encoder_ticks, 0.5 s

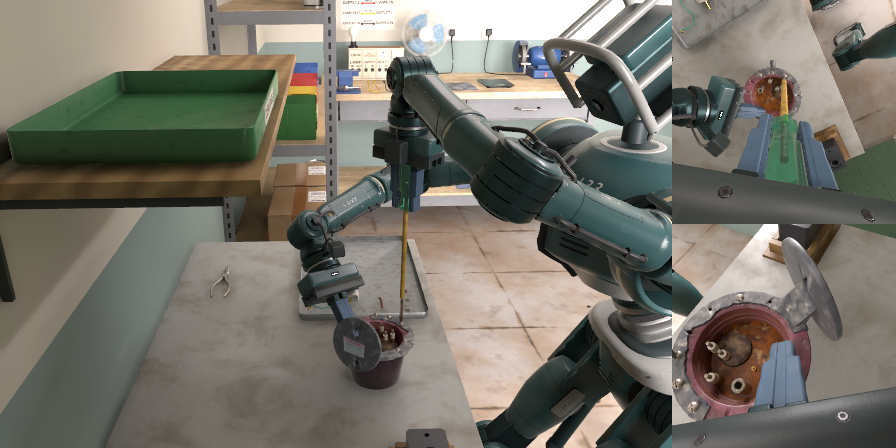R joints 81 15 -91 61 -50 74 -92, 495 39 100, -37 62 -69, 80 58 10, 0. L joints 116 13 -84 87 -64 102 -56, 403 0 332, 0 -1 -100, -73 68 -1, 23. Torso joints 351. Base. Camera 568 956 703, -5 -92 -39, -100 5 -1
2973,2220,1017,2738,1483,2894,1001,0,3373,2201,1092,3033,1317,3212,1414,23,351,0,0,2048

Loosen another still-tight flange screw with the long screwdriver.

2971,2217,1012,2734,1479,2894,1003,0,3362,2199,1111,3026,1306,3229,1298,0,351,0,0,2048
